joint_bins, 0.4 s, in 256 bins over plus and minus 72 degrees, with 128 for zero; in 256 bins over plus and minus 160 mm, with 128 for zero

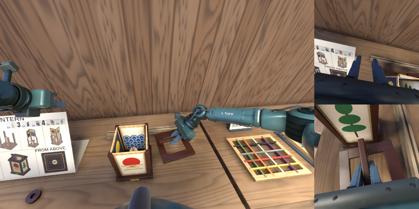R joints 76 44 -103 85 -55 51 -80, 465 -124 101, -12 64 -76, 99 17 -1, 16. L joints 125 77 -115 128 -114 65 57, 482 311 356, 70 0 -71, 0 -100 0, 28. Torso joints 448. Base. Camera 116 -10 609, 79 -9 -61, -11 -99 0

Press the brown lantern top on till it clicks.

147 133 129 142 129 136 146 15 127 128 128 128 127 127 128 65 130 128 128 128
